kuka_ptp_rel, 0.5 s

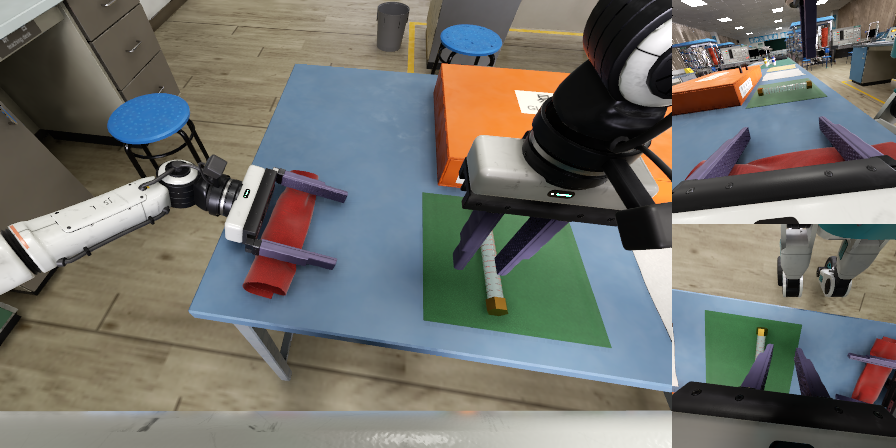R joints 94 51 -82 132 -81 96 -90, 325 -178 122, 1 0 -100, 15 99 0, 40. L joints 50 39 -72 80 -38 57 -97, 446 3 18, -14 -95 -26, -99 15 0, 128. Torso joints 301. Base. Head 0 55. Camera 142 0 459, 57 0 -82, 0 -100 0

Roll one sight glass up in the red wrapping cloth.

R: PTP_REL {A1 0.00, A2 -0.05, A3 -0.01, A4 -0.03, A5 0.00, A6 0.01, A7 0.02}
L: PTP_REL {A1 -0.43, A2 2.20, A3 1.26, A4 -1.37, A5 1.01, A6 3.46, A7 -1.56}
L: GRIP(127.9)
